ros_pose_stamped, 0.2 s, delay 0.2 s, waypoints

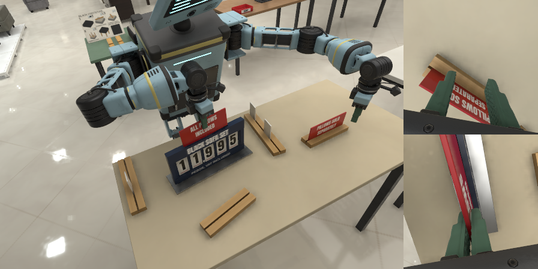R 395 -87 238, -1 5 -100, 100 9 0, 4. L 583 497 144, 0 0 -100, 42 -91 0, 40. Base. Camera 1041 -327 811, -70 25 -67, 43 90 -12
right_pose: {position: {x: 0.3946, y: -0.0867, z: 0.2379}, orientation: {x: -0.676, y: -0.737, z: -0.015, w: 0.018}}
right_gripper: {position: 0.0044}
left_pose: {position: {x: 0.5834, y: 0.4965, z: 0.1443}, orientation: {x: -0.977, y: -0.214, z: 0.002, w: 0.000}}
left_gripper: {position: 0.0401}
base: {forward: 0.0000, left: 0.0000, turn_left: 0.000}

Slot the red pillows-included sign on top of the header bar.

right_pose: {position: {x: 0.3944, y: -0.0826, z: 0.2266}, orientation: {x: -0.676, y: -0.737, z: 0.000, w: 0.002}}
right_gripper: {position: 0.0000}
left_pose: {position: {x: 0.5830, y: 0.4972, z: 0.1442}, orientation: {x: -0.977, y: -0.212, z: 0.000, w: 0.003}}
base: {forward: -0.0003, left: 0.0000, turn_left: 0.000}
